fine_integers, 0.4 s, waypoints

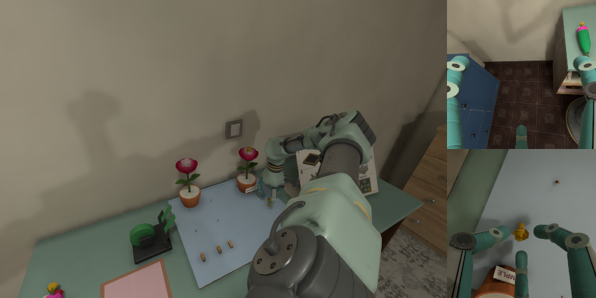R 200 -720 59, 0 1 -100, 56 83 1, 39, tips 0 -26 146, 24 14 147, -24 14 147. L 334 433 402, 73 -24 -64, -15 -97 19, 142, tips 0 82 147, 71 -41 147, -71 -41 147. Base. Head -61 31. Camera 67 -79 668, 42 -75 -51, -87 -49 0
19988,-72049,5949,-9171,-30039,-111,3859,0,-2641,14637,2387,1372,14673,-2419,1398,14671,33440,43337,40220,26455,-787,11963,14210,0,8201,14657,7110,-4105,14652,-7110,-4102,14653,0,0,0,-10576,5345

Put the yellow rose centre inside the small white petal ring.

19982,-72111,4610,-9168,-30045,-97,1673,0,-1691,14380,1142,688,14212,-1173,714,14210,33458,43299,40232,26454,-782,11958,14210,0,8202,14656,7110,-4105,14652,-7112,-4102,14652,-3,1,0,-10568,5346
